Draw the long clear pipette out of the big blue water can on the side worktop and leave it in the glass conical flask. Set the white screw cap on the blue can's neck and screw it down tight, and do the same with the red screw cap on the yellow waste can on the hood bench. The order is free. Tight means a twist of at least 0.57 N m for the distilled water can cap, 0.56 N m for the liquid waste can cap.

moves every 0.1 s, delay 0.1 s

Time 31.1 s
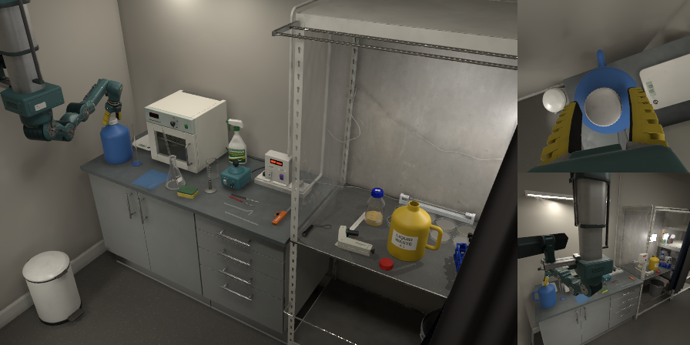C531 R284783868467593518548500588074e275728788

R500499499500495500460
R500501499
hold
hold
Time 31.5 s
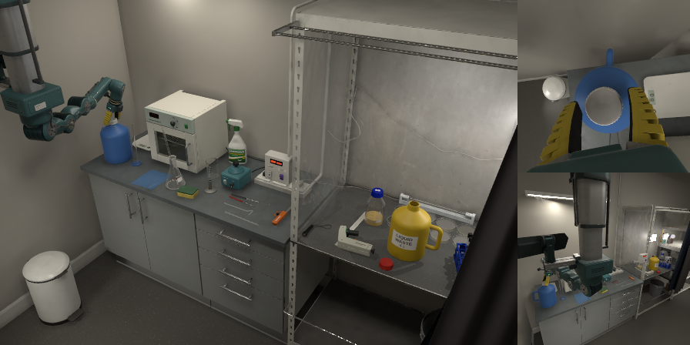C531 R284783867465593514539500592073e275726789

R500501500500500500460
R500501500500500500460
R500501501501500500490
R500501501501500500490
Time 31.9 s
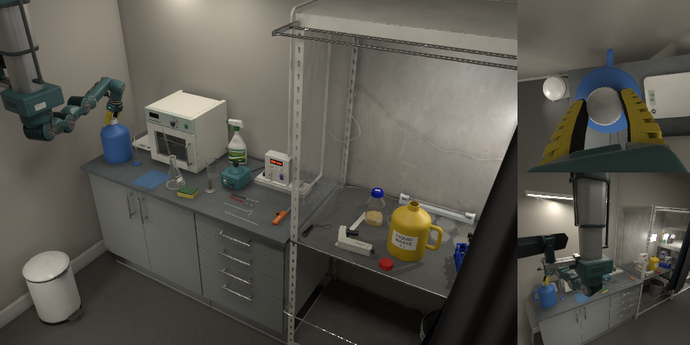C531 R284782867465593514539501592053e275726789

R500501501501501499490
R500503501500506499490
R500505501500514500500
R500506500500523500500
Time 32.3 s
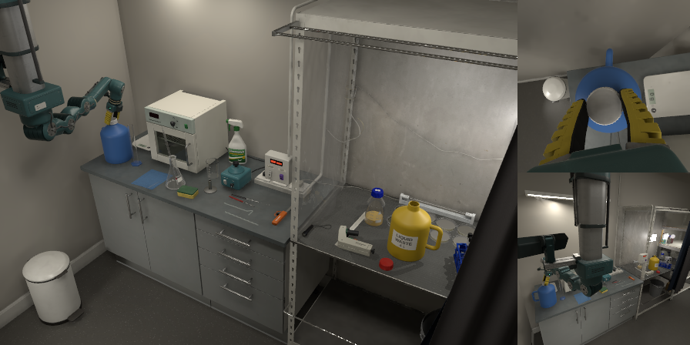C531 R284782867467593516545501589053e275729787

R500508500500530500500
R500508500500533500500
R500508500500534499500
R501508500500535499500
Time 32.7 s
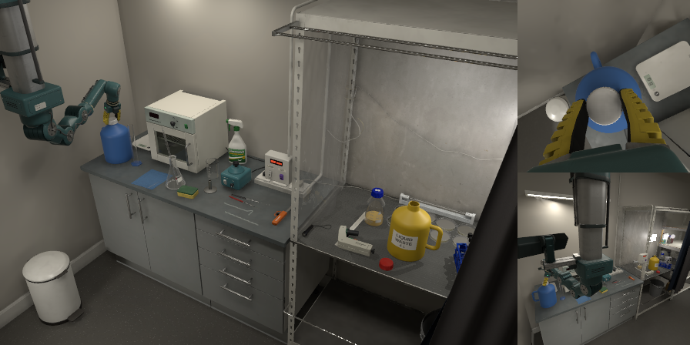C531 R284782868475593527575501566053e272736782

R501508500500535500500
R501508500500534500500
R501508499499534499500
R501508499499535499500
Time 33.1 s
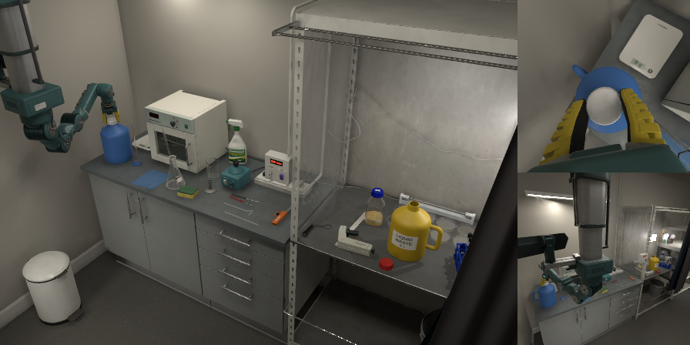C531 R284783868494593537599501515053e265744776

R501508499499535499500
R501508499499534499500
R501508498499534499500
R501508498499534500500
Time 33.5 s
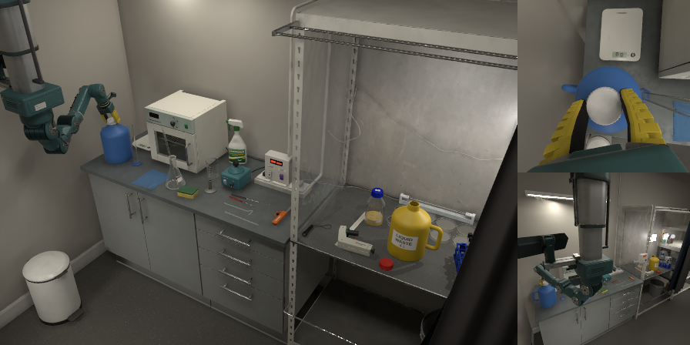C531 R285783868513593535594500465053e261745777

R501508498499535500500
R501508498499535499500
R501508498499533499500
R501508498499528500500
